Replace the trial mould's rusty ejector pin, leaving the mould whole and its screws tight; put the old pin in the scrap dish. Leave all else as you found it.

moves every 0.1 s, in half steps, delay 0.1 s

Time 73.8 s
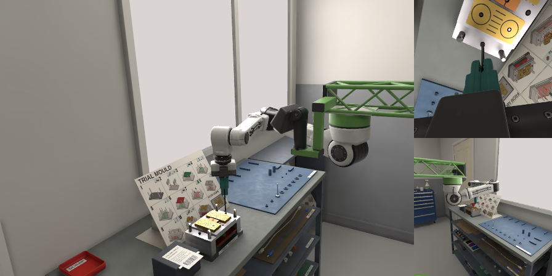C515 R509633543500600500401500511004e566575607

R503500500499620501500
R500498500499622501500e507470496
R500498500500622500500
R501498499500620500500e504468490
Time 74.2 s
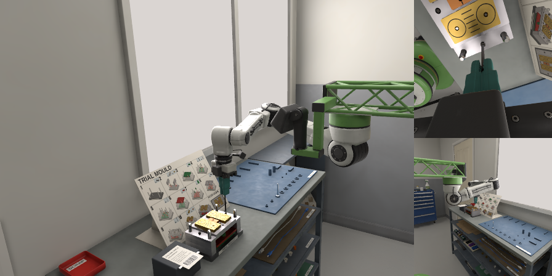C515 R509634543500600500445500583004e567569607

R501500499500620500500
R500500500500622500500e505464489
R500498500499622501500
R500498500499620501500e507464487
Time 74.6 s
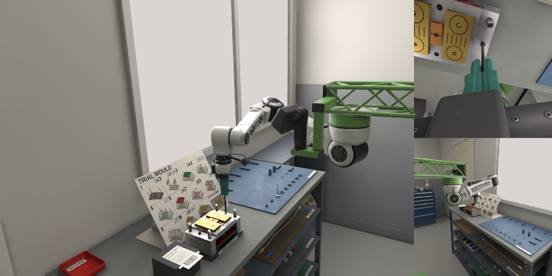C515 R509634542500600500529500596004e568563604

R500500500500620500500
R500502500500616500500e502466483
R500508500500578500500
R501514499e496512504
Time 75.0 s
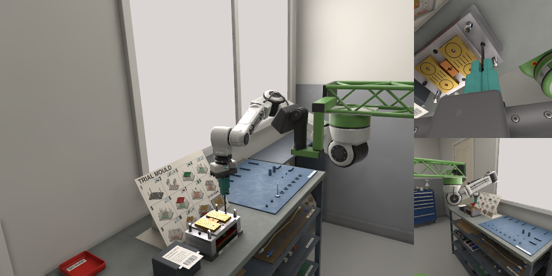C515 R509634543500600501592500539004e568555601

R501514499
R500506500499500501500
hold
hold
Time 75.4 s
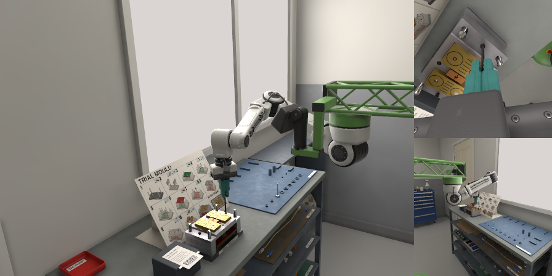C515 R509636542500600501596500526004e568557602

R500500500500450500500e493546519
R500500500500402500500
R500502500500380500500
R500500500500378500500
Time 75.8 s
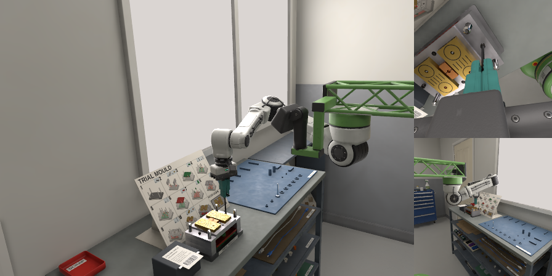C515 R509636542500600500582500557004e567564605

R500500500500378500500e497530509
R500500500500378500500
R500500500500378500500e497526506
R500500500500378500500
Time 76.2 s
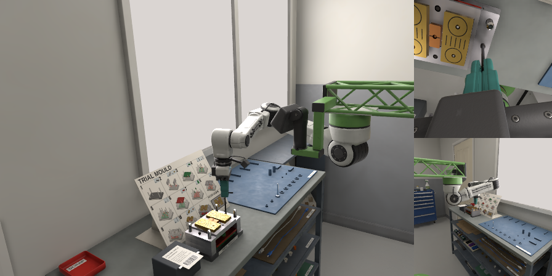C515 R509636542500600500508500600004e566571607

R500500500500380500500e497526506
R500500500500380500500
R500500500500378500500e497522503
R499500499500378500500e497510500
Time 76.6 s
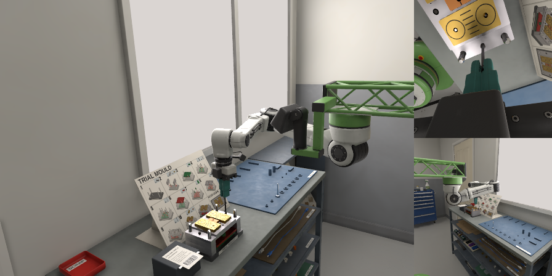C515 R509636543500600500428500569004e566577608

R499500499500382500500e499500499
R500502500500384500500
R500500500500382500500e499516501
R500500500500380500500
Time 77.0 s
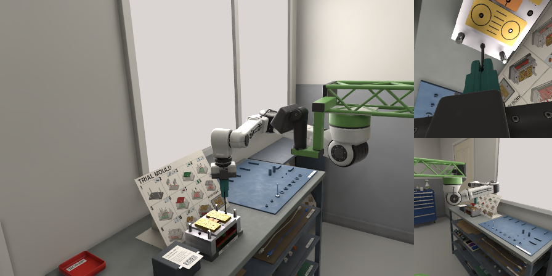C515 R509636543500600500401500490004e565579608

R501500499500380500500e499524504
R501500499500380500500
R500500500499378499500e497516500
R500502500499378499500
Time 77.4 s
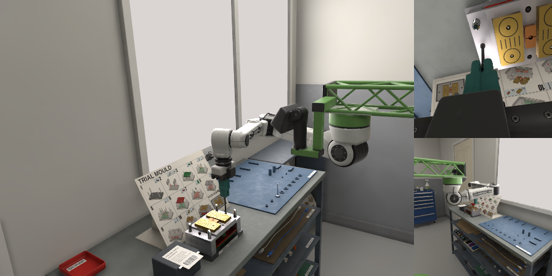C515 R509636542500600501444500417004e564583608

R501502499500380500500
R501500499500380500500e499520501
R500500500499378499500e500510500
R500500500499384499500
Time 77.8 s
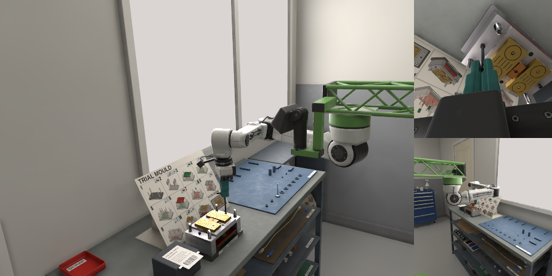C515 R509636542500600501529501404004e564587608

R501500499500422500500
hold
R500502500500494500500
hold
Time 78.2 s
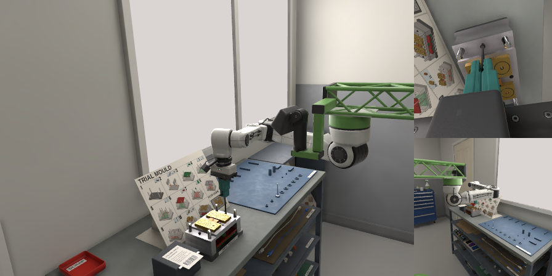C515 R509636542500600501576500435004e564589608

hold
R500494500
R501486499500508500500
R500484500500550500500
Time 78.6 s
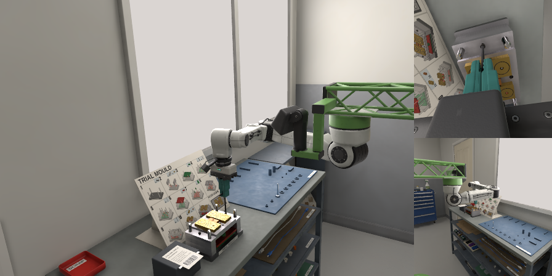C515 R509636542501600500576500435004e563589608

R500490500500594500500e504478501
R500496500500616500500e507476504
R500496500500620500500
R500498500500622500500e506480503
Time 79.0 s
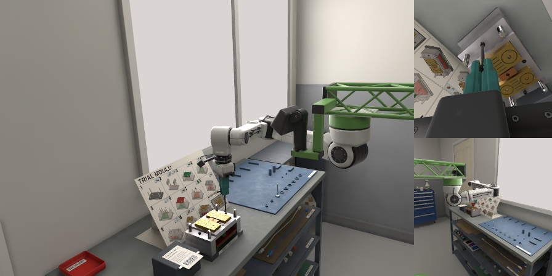C515 R509633542501600500529500404004e564585608

R500500500500622500500
R503498500500620500500e507474501
R501500501500620500500
R500498500500622500500e507470498
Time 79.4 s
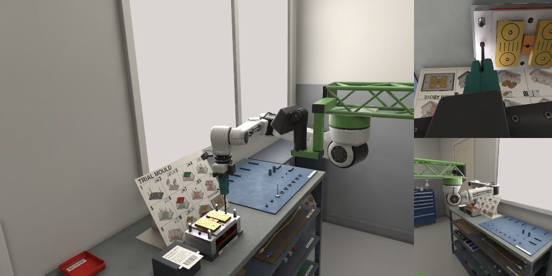C515 R509633542501600499445500417004e565581608

R499500499500622500500
R500498500500620500500e506472497
R500500500500620500500
R501498501500622500500e506468494
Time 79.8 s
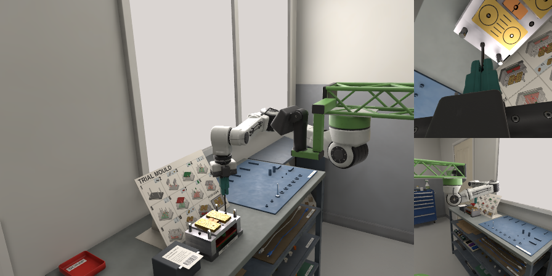C515 R509633542500600499401500490004e566575607

R501500499500622500500
R501498499500620500500e505464491
R501500499500620500500
R500498500500622500500e507464490
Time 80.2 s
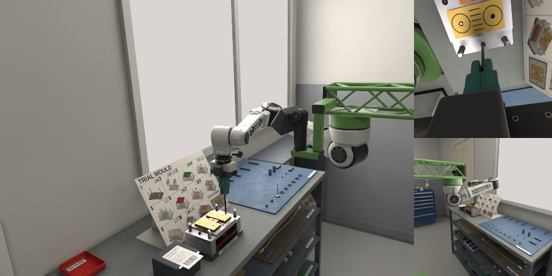C515 R509633542500600500429500571004e567568606

R500498500500622500500
R500498500500620500500e507462487
R500500500499620501500
R500498500499616501500e508464486
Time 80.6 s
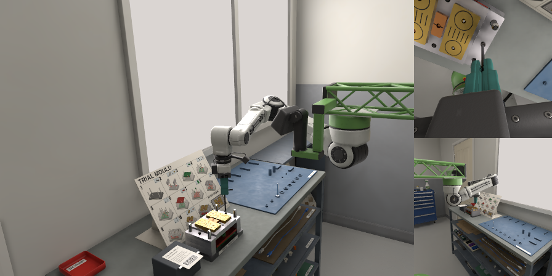C515 R509633542500600500510500600004e568561603

R501500501500612500500e503486494
R501500499500614500500
R501502499500616500500
R501506499500582500500e500494497
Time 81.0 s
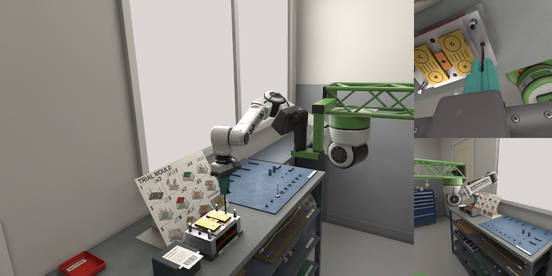C515 R509634543500600500581500559004e569557602

R500514500
R500514500499506501500e496520507
Re497514506
R500500500500500500500
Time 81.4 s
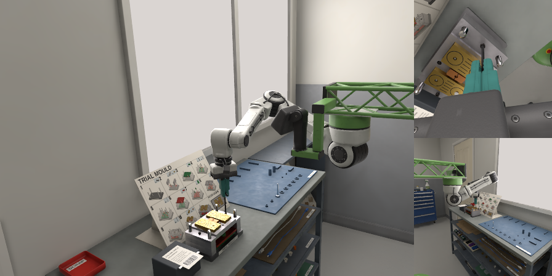C515 R509636543500600500596500526004e568557601

hold
R500500500500498500500
R500500500500462500500e495542517
R500500500500418500500
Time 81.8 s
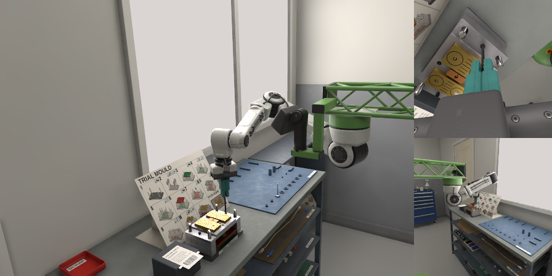C515 R509636542500600501596500527004e568558602

R500502500499390499500
R500500500500380500500e496536513
R500500500500380500500
R500502500500380500500e497530509
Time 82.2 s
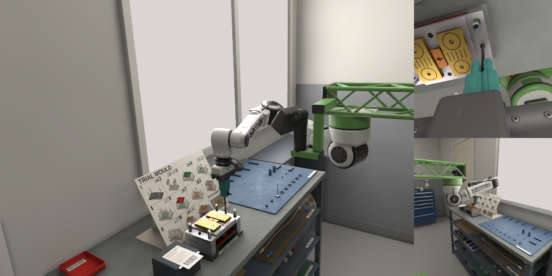C515 R509636542500600501555499583004e567568605

R500502500499380499500
R500500500500378500500e496526504
R500500500500378500500
R500500500500378500500e496526504
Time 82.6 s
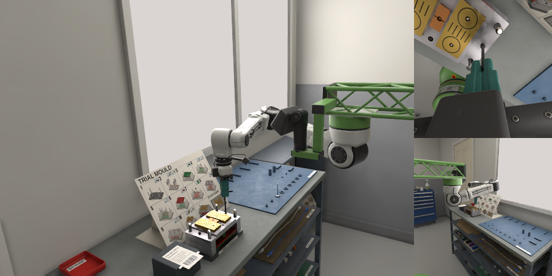C515 R509636543500600500471500596004e566574607

R500500500500380500500e499516504
R500500500500384500500e499502499
R500500500500384500500
R500502500500380500500e499522504
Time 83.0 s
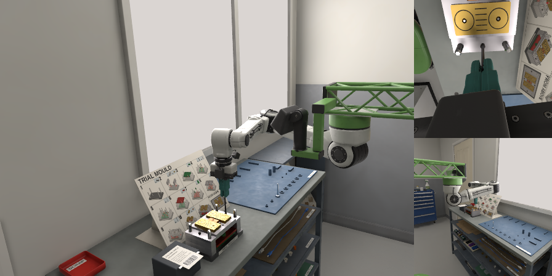C515 R509636543500600500408500539004e566578608

R501502499500378500500
R501502499500380500500e497522503
R500500500500380500500
R500500500500378500500e496518499
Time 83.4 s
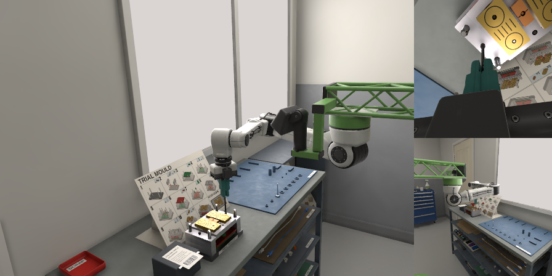C515 R509635543500600500411500455004e565582608

R500500500500378500500
R501502499500380500500e497520500
R501502499500380500500
R501502499500378500500e499520501
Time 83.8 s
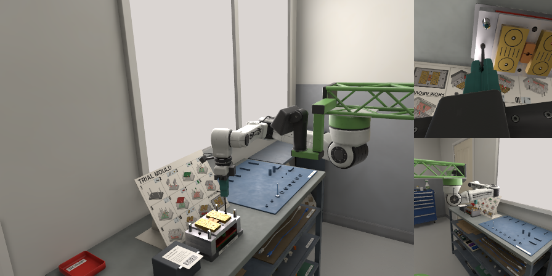C515 R509635543500600500478500402004e564586608

R500500500499378499500
R500500500499380499500e497514497
R501502499500410500500
R501502499500456500500
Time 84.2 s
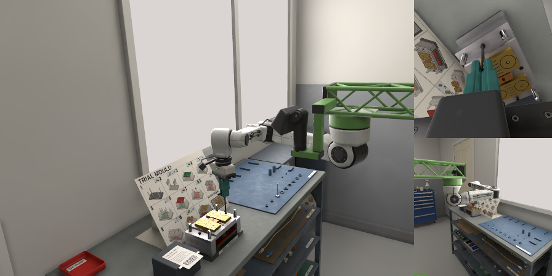C515 R509635543501600500562500421004e564590608

hold
hold
R501500499
R501494499
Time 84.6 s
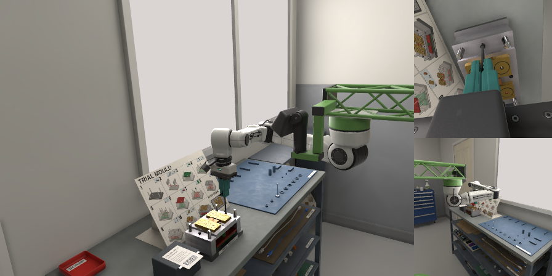C515 R509635543500600500576500435004e563591608

R500486500500508500500
R500484500500550500500
R500490500500594500500e503476500
R501496499500616500500e506476503
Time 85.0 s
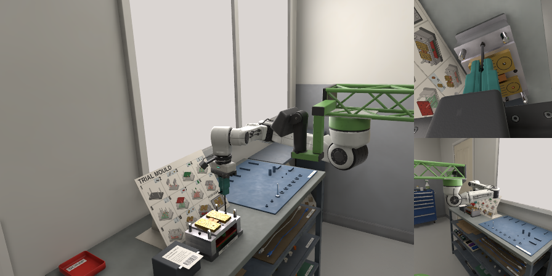C515 R509633542500600500558500419004e563589607

R500498500500620500500
R500500500500622500500e504474498
R500498500500622500500
R500498500500620500500e507474501
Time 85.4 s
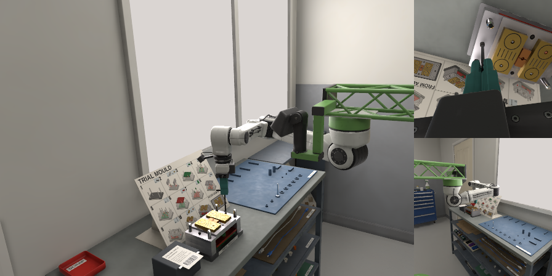C515 R509633542501600500474500403004e564584608

R500498500500620500500
R500498500500622500500e507470498
R501500501500622500500
R501500501500620500500e507470498
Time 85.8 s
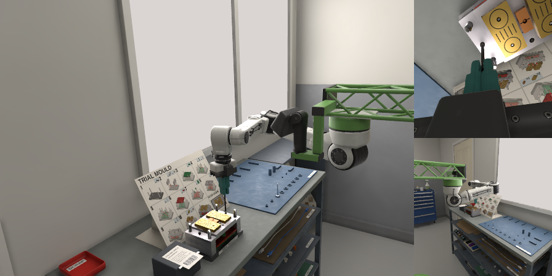C515 R509633542500600500409500459004e565579607

R500498500500620500500
R501498499500622500500e506468494
R501500499500622500500
R500498500500620500500e507466493
